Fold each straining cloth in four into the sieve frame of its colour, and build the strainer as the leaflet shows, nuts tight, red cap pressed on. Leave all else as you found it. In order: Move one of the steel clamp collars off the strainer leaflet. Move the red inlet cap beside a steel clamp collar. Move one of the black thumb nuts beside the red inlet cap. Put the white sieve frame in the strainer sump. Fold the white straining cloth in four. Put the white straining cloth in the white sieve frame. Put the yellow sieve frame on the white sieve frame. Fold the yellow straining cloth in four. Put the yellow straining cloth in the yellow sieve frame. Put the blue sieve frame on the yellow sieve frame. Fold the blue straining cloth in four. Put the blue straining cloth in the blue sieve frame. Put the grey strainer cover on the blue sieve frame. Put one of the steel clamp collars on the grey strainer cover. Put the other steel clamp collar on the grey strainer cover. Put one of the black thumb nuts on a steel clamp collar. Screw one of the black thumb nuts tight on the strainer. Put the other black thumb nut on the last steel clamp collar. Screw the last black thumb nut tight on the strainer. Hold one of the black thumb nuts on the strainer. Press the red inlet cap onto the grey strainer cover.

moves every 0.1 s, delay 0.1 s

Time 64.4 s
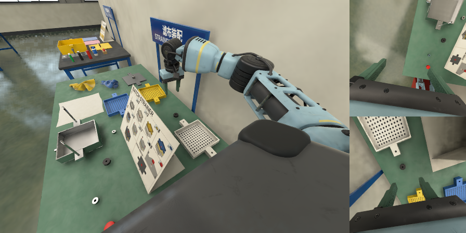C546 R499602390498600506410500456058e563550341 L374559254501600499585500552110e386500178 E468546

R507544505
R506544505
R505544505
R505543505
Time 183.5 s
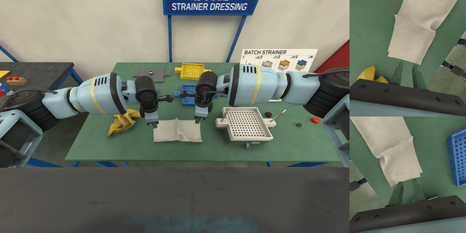C555 R530627332500600500513500599025e598552301 L477627326500600500514500401025e405566299 E500554

R502500494500492499500 L498500504500508500500
R502500496500495500500 L499500503500505500500
R501500498500498500500
hold
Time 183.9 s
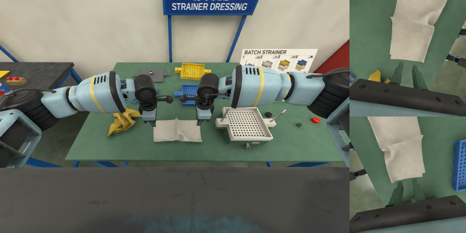C555 R531626329500600500500500600025e600552300 L476627328500600500500500400025e405565299 E500554

hold
hold
R499504500500500500535 L501503500500500500535
R499508500 L502507500
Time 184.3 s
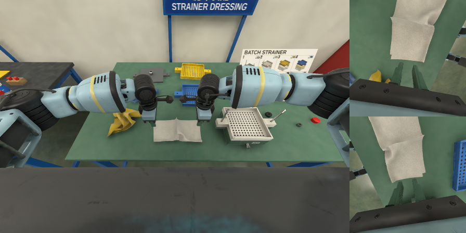C555 R531626329501600500500500600025e600552300 L476627328500600500500500400025e405565299 E500554

R498512500 L503512500
R498515501 L503516501
R498519500 L504520501
R497522500 L504521501501500500500
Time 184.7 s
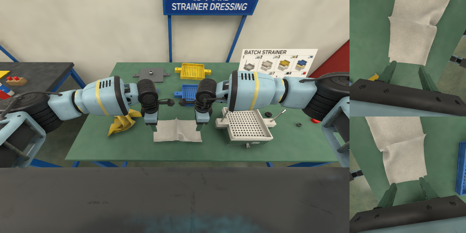C555 R530634329501600500500500600060e598556301 L478634328500600500500500400060e407569299 E500554

R496523500500500501500 L505522500
R497523499 L505522501
R498519500 L504520500
R498515500 L503516501e504505501
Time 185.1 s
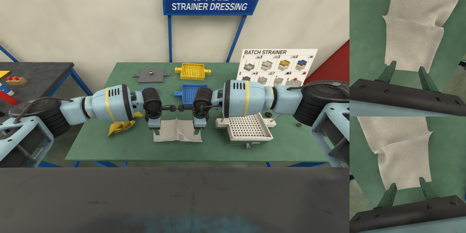C555 R529643329500600500500500600060e596561301 L480643328500600500500500400060e410574298 E500554

R498511500e496503502 L503511500e503502501
R499507500 L501506500
R500502501 L500502500
L500502500
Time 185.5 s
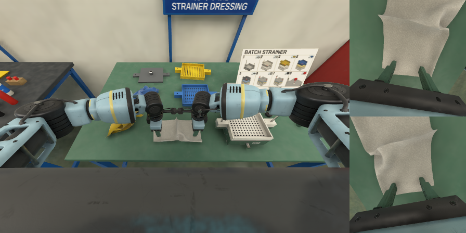C555 R529646329500600500500500600060e595562301 L480646328500600500500500400060e411574298 E500554

hold
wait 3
R500501500 L500501500
hold
R500502500 L500502500
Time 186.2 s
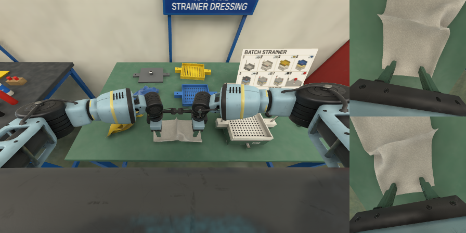C555 R529646329500600500500500600060e595562301 L480646328500600500500500400060e411575298 E500554

L500502500
R500501500
R500501500 L500501500
L500502500
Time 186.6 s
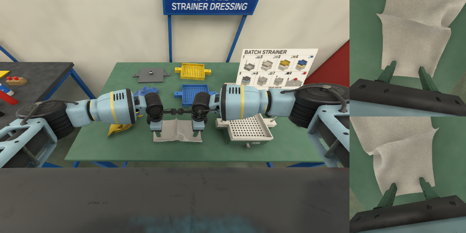C555 R529647329500600500500500600060e595563301 L480647328500600500500500400060e411575298 E500554

R500502500
L500501500
hold
L500501500
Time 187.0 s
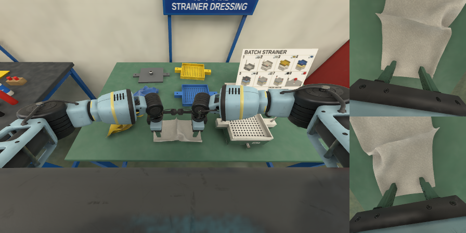C555 R529647329500600500500500600060e594563301 L481647328500600500500500400060e411575298 E500554

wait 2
L499501500
R502501500 L497501500
R504501499 L496501499
R505501499 L496501499
R505501499 L496501499
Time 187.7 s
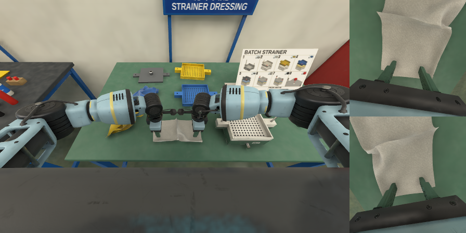C555 R530647329500600500500500600060e596563301 L480647328500600500500500400060e410575298 E500554

R504501499 L495501499
R504501499 L495501499
R504501499 L495502500
R505501499 L495501500
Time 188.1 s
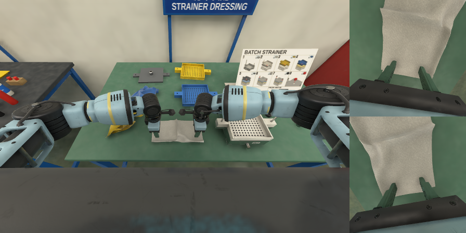C555 R531647328500600500500500600060e597563300 L478647328500600500500500400060e409575297 E500554

R505501500 L495501499
R505501500 L495502499
R505501499 L496501500
L496501500
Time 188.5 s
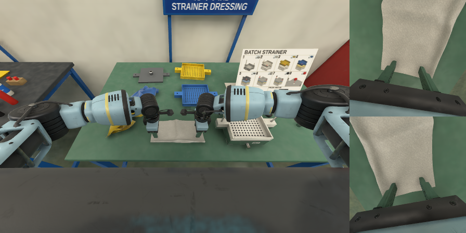C555 R533647328500600500500500600060e598563300 L476647327500600500500500400060e407575297 E500554

hold
R501501500
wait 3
R501501499 L499501499
R501501497 L499501497
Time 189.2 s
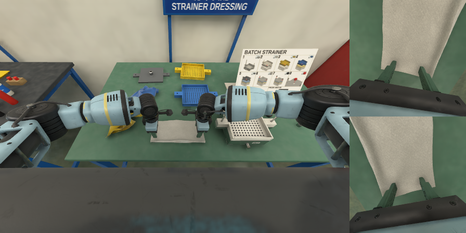C555 R534647328500600500500500600060e599562299 L475647327500600500500500400060e407575296 E500554

R500501496 L499502496
R500501495 L499501495
R501501495 L499501495
R501501495 L500502495
